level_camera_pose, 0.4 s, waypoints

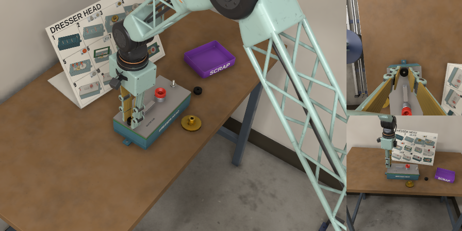R -52 1143 1009, -1 100 0, -69 0 72, 28. Camera 1249, 5 74 67, 100 -7 0
R487786502499600500431500572028

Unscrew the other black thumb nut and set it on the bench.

R487786502499600500401499515018
